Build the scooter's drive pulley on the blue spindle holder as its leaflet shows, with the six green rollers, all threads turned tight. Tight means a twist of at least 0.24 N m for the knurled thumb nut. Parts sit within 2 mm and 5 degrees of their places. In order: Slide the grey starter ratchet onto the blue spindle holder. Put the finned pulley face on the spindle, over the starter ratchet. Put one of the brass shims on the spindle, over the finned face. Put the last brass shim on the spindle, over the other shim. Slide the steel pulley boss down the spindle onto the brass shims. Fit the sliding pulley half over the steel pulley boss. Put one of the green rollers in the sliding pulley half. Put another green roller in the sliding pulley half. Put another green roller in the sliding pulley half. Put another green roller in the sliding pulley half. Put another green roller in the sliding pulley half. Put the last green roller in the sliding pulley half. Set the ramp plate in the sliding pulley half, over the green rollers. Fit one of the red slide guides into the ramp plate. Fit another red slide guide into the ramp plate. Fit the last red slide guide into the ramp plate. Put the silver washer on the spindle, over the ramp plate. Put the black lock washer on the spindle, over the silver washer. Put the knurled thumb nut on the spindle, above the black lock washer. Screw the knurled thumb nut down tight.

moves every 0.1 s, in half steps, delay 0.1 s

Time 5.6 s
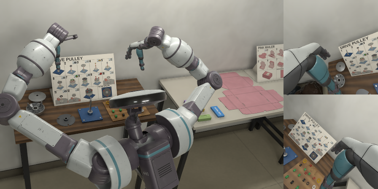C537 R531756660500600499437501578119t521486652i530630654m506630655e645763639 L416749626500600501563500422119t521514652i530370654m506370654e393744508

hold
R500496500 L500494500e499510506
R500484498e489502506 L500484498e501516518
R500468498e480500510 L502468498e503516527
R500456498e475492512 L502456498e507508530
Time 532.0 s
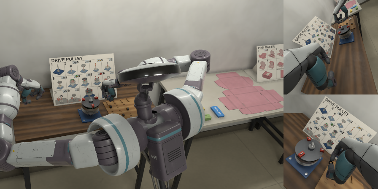C537 R492812636495600498441499580003t524539633i527572636m509554586e621734646 L393805601501600500438500421017t525468634i526416635m509445593e396784480

R429472468e419482511
R443474477500496502500e442488507
R464494485e462496505
R485514493500498500500
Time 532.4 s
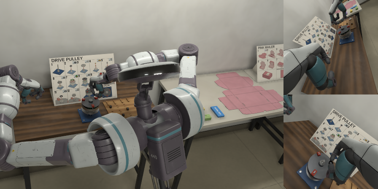C537 R476804630494600497437498578003t524539633i527572636m509554586e604729649 L393803602500600501439501421017t525468634i526416635m509445593e396783480

R492508501
hold
hold
hold
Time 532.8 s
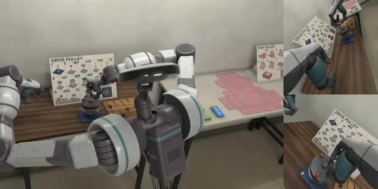C537 R473806630494600497437498577003t524539633i527572636m509554586e601730650 L393804602500600500439501421017t525468634i526416635m509445593e396784480

hold
R497502495
R491504492
R488504490
R487504492
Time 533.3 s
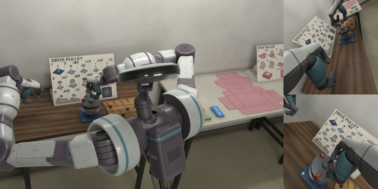C537 R473807629494600497437498577003t524539633i527572636m509554586e600730650 L393804602500600500439501421017t525468634i526416635m509445593e396784480

R493506495
R496512497
R500518500
R500522500
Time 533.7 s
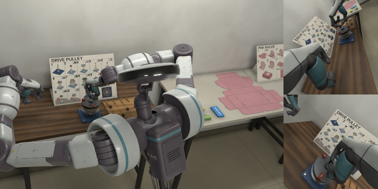C537 R471808628494600497437498577003t524539633i527572636m509554586e598731650 L393804602500600500439501421017t525468634i526416635m509445593e396784480

R502522500e496504499
R500520500i500498499m500501499
R500510500
hold
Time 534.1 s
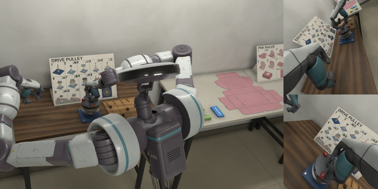C537 R471812628494600497437498577002t524540633i527572635m509554586e597732650 L393804602500600500439501421017t525468634i526416635m509445593e396784480

hold
hold
hold
Rt501501500i500499500
Rt500499500i500499500
